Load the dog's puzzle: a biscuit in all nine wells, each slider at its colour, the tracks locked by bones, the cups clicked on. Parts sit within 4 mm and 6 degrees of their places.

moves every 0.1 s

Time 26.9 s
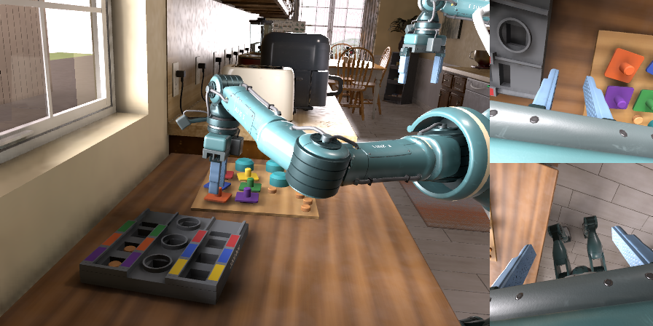C517 R624533561500600500592500539110e695491540 L490586475494600501521500598037e530550410

L534500542
L534501542500500498500
L534501542500500498500
L534500543500500497500
L534501542
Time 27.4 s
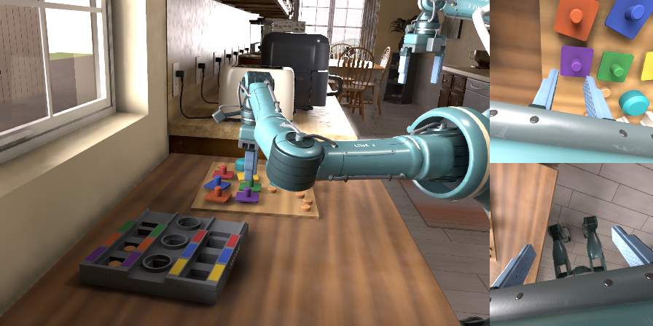C517 R624533561500600500592500539110e695491540 L507586496497600500521500598037e523553425

L533504542500500498500e489506536
L531508539500500498500e492504535
L524511530500500498500e495503527
L516513520
L508508510501500499500
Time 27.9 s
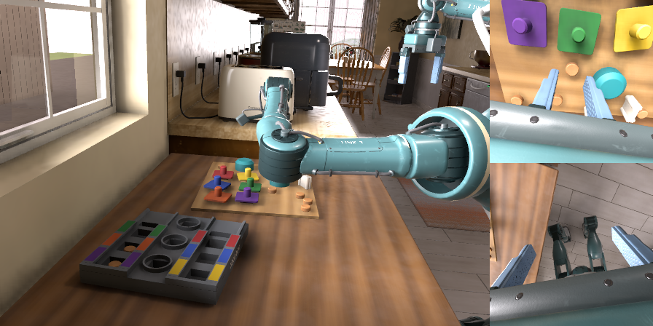C517 R624533561500600500592500539110e696491540 L522591515500600500521500598037e520556442

hold
hold
hold
L500507500
L500514500
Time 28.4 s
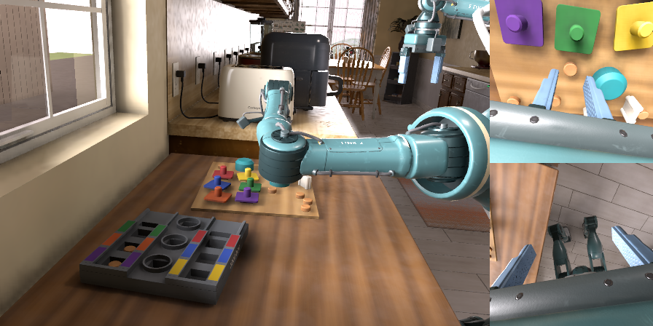C517 R624533561500600500592500539110e696491540 L522593515500600500521499598037e520556442

L499518499499500499500
L499518499
L500515500500500500500
L500510500
L500505499
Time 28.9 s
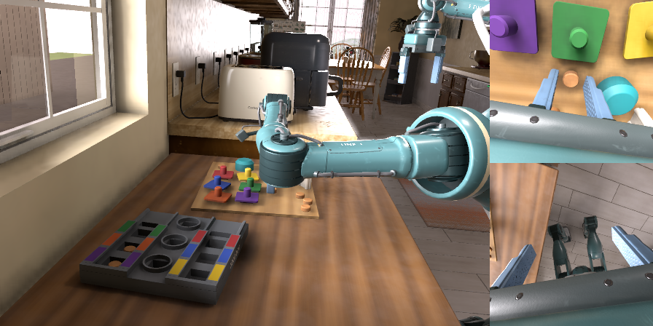C517 R624533561500600500592500539110e696491540 L522601515501600500521500598037e520557440

hold
L500500500
L500500501500500500482
hold
hold
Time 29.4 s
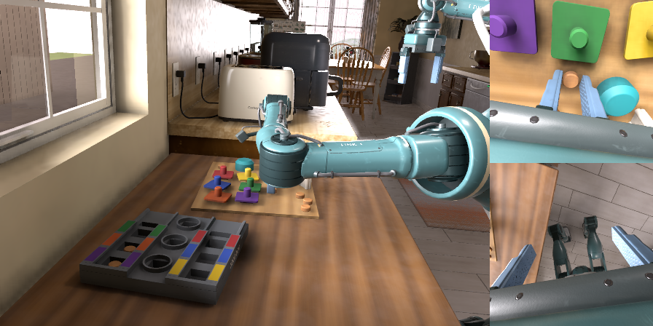C517 R624533561500600500592500539110e696491540 L522601515501600500521500598026e520558440

hold
hold
hold
L498487498
L495474494
L489467487
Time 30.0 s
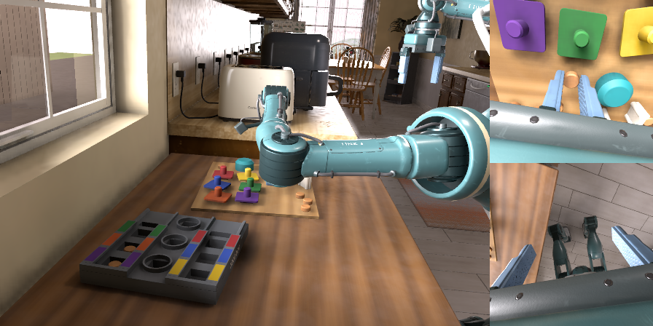C517 R624533561500600500592500539110e696491540 L521594513501600500521500598022e520556440

L481467479
L474478471
L468490465
L466497462
L466499462500500501500
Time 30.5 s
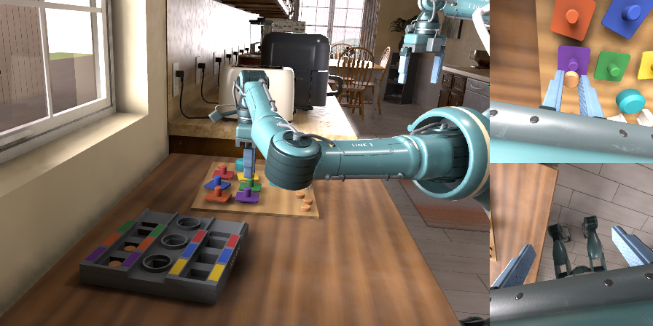C517 R624533561500600500592500539110e696491540 L505585496501600500521500598022e523553428

L466500463
L465500463
L465500462
L466500462
L466500463
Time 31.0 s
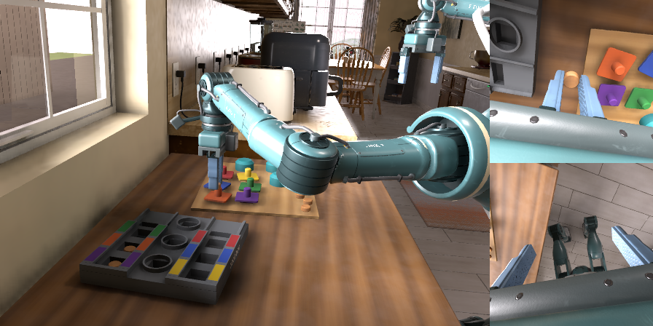C517 R624533561500600500592500539110e696491540 L487585477501600500521499598022e527551416

L466500463
L465500462
L465500462
L466500462
L466501463
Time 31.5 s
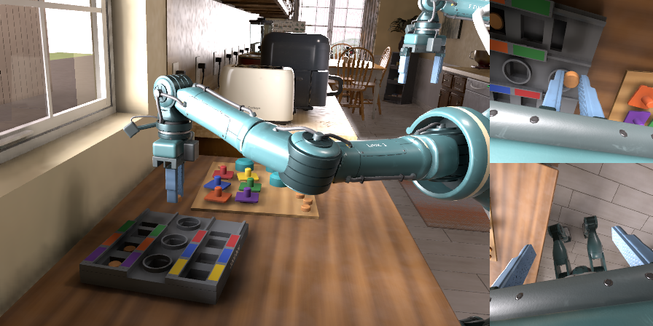C517 R624533561500600500592500539110e696491540 L467585454501600501521499598022e528550414

L466503464
L468506467
L478512477
L488516488
L494511495
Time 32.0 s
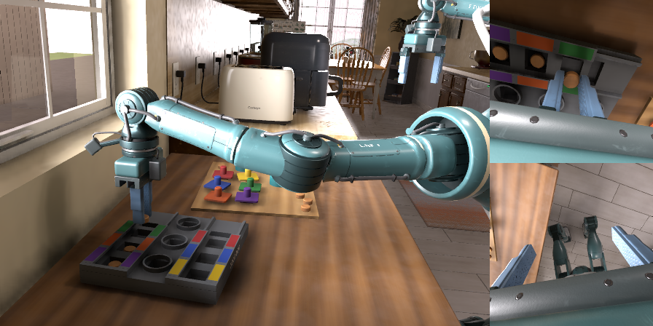C517 R624533561500600500592500539110e696491540 L455591440501600500521499598022e525551421

hold
hold
L500500501500500501500
hold
hold
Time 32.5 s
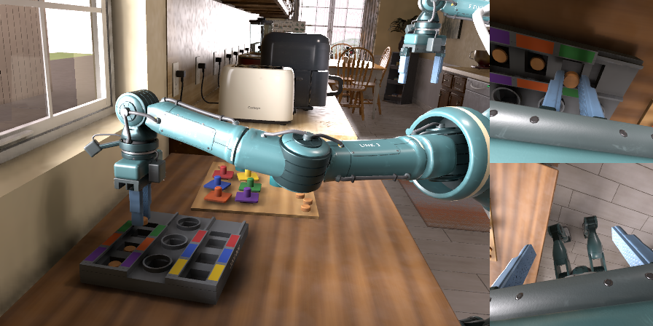C517 R624533561500600500592500539110e696491540 L454591441500600500521500598022e525551420

L501507501
L501514501
L500515500
L500511500500500500506
L500506500
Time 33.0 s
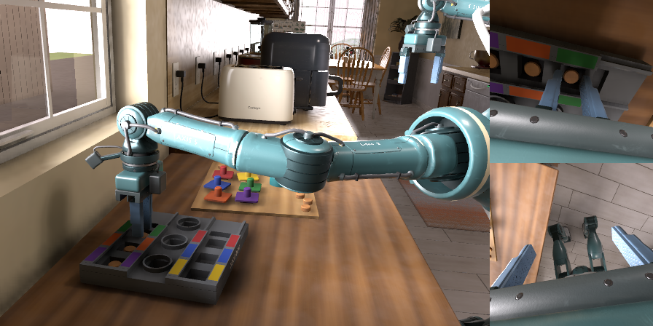C517 R624533561500600500592500539110e695491540 L455597441500600500521500598028e526551419

hold
hold
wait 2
L503487502
L508474505500500500505
L521472511e505499486
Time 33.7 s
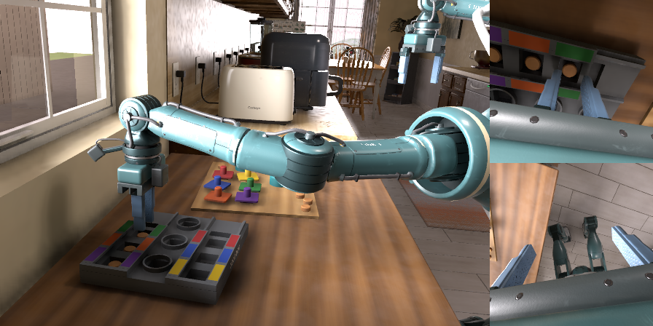C517 R624533561500600500592500539110e695491540 L456592442500600500521500598033e526551418

L534477518
L542487522
L546495524
L548500526
L548501526
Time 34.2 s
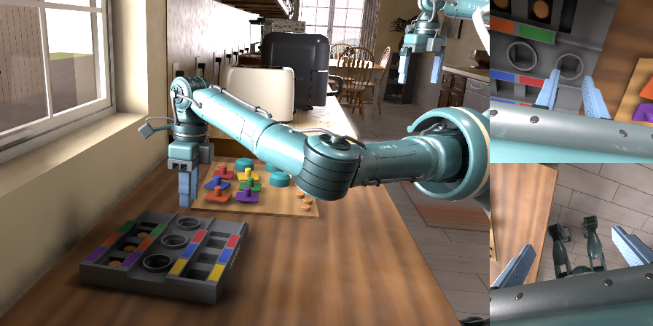C517 R624533561500600500592500539110e695491540 L476585452499600500521500598033e534549405

L548501526e506502491
L548501526
L548501526
L548501526
L548501526500500498500
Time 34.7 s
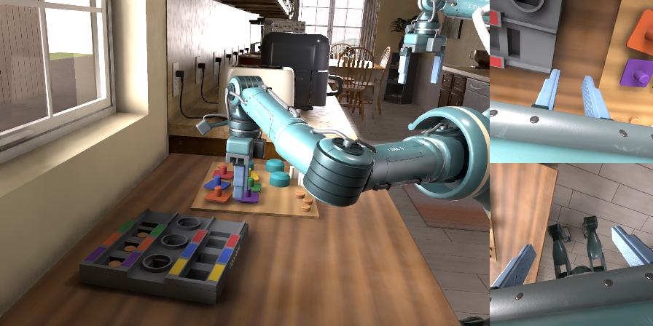C517 R624533561500600500592500539110e695491540 L504585468499600500521500598033e536549402

L548501526
L548500526
L548501526
L547505526
L544509525
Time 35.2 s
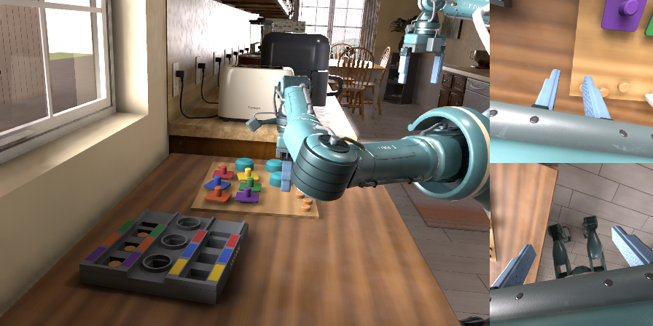C517 R624533561500600500592500539110e695491540 L530586481500600500521500598033e532549408

L533512519
L522513512
L511509506
L504503502
hold
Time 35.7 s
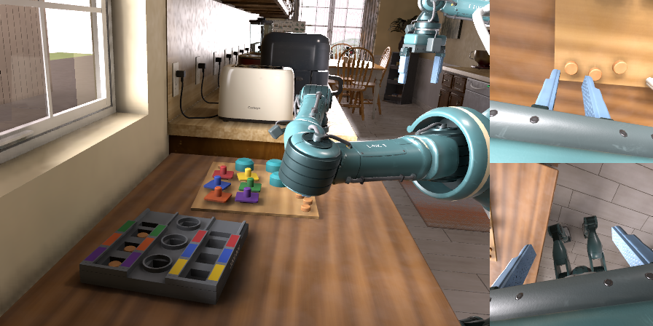C517 R624533561500600500592500539110e695491540 L541591487500600500521500598033e528550414

hold
L499507500
L499514500
L499518500
L499519500
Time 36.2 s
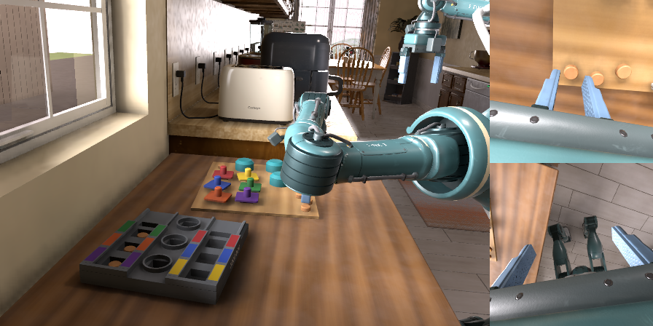C517 R624533561500600500592500539110e696491540 L540595487501600500521500598033e529550413

L500516500
L500510500
L500505500
hold
hold
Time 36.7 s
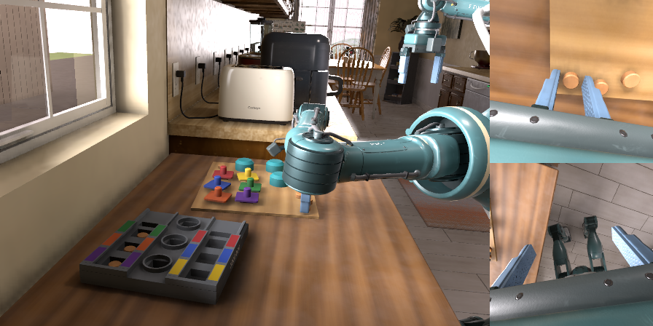C517 R624533561500600500592500539110e696491540 L540601487501600500521500598033e529550413

L500499500500500500487
hold
L500500500
hold
hold
L500500500500500500497
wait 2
L499487498e499505499
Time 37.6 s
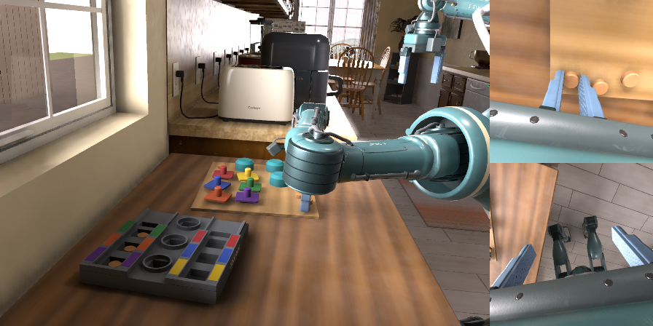C517 R624533561500600500592500539110e696491540 L540601487501600500521500598022e529550413

L496474495e502503497
L488467488e505500490
L479468478e511498482
L470478470
L465491464
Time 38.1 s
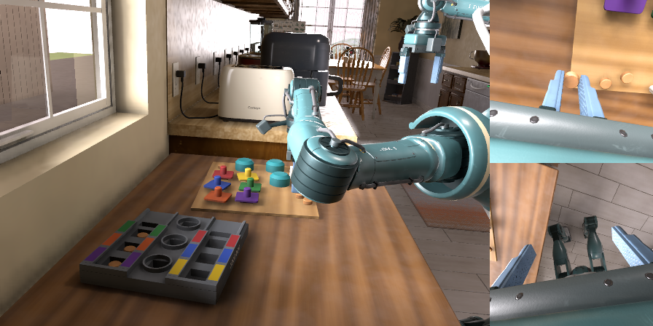C517 R624533561500600500592500539110e696491540 L531586478501600500521500598022e534550405

L463498462
L463500462
L463500462e521489480
L463500462e518490484
L463499462e513496489
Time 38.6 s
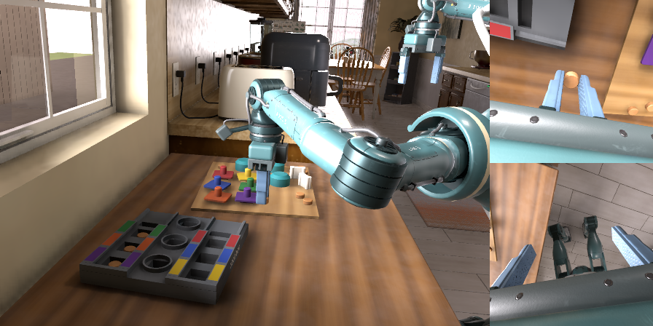C517 R624533561500600500592500539110e696491540 L511586457501600500521500598022e546546392

L463500462e509500492
L463500462
L463500463
L464500463
L463500463
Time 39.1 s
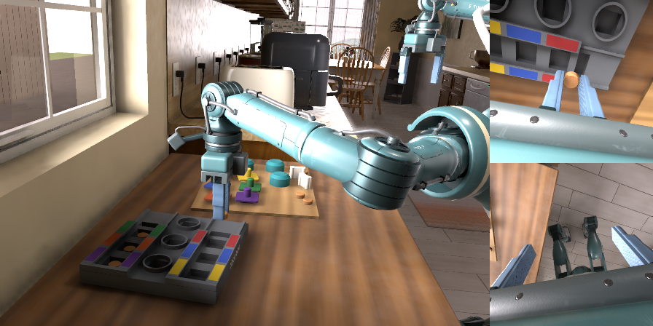C517 R624533561500600500592500539110e696491540 L493586438501600500521499598022e548545390

L463500463
L463501463500500502500
L463503464
L465506466
L474512477
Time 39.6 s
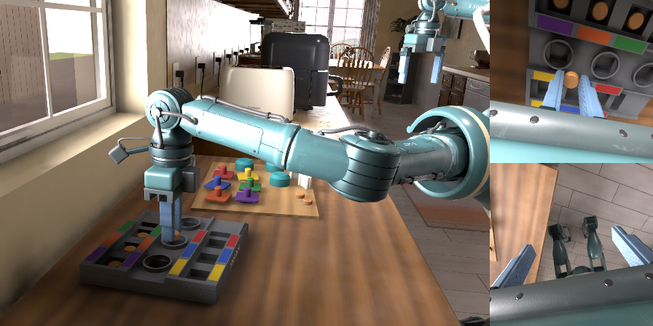C517 R624533561500600500592500539110e696491540 L471587415500600501521499598022e542545395

L485516488
L494511496
L498504499
hold
L500500501
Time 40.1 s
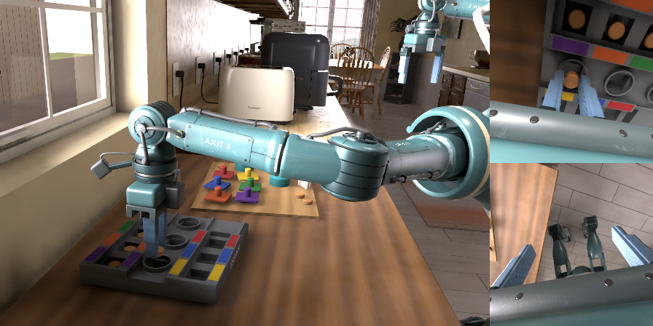C517 R624533561500600500592500539110e696491540 L467591412500600501521500598022e541546397

L500501501
L500505501
L500510501500500499500
L500510501
L500507501500500500506
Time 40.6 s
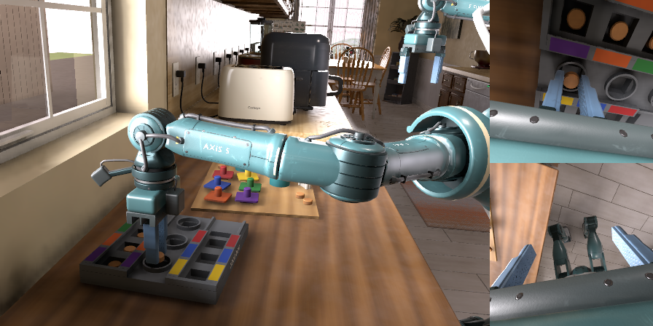C517 R624533561500600500592500539110e696491540 L467595412501600500521500598022e540546397

L500503501
L500501500
hold
hold
hold
L503487504
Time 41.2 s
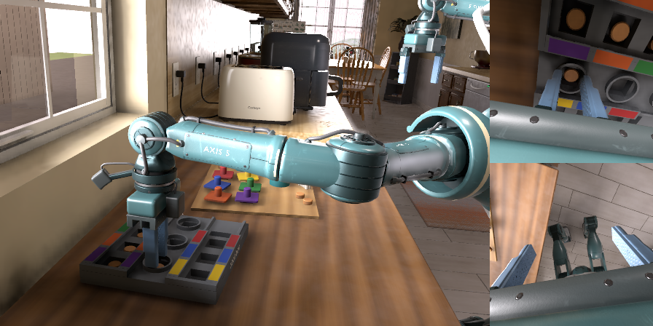C517 R624533561500600500592500539110e696491540 L467596412500600500521500598028e541546397

L508475509500501500509e502498498
L520476521500502500500e508498492
L530484532500503500500e512498488
L535492539500504500500e511499489
L536498541500504499500e510500491
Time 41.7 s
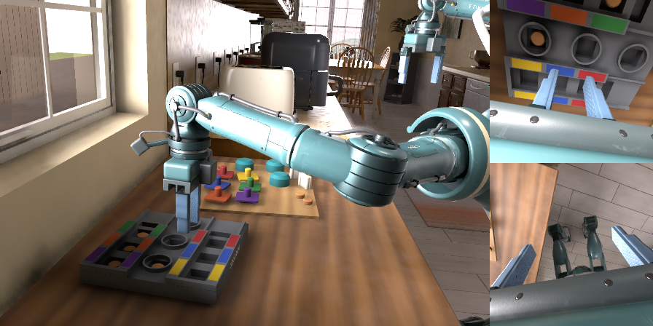C517 R624532561500600500592500539110e695491540 L481586428500600500526500597037e545545393

L537501541500503499500e506502494
L537501541500503499500
L537500541501503499500
L537500541501504499500
L537501542500504499500
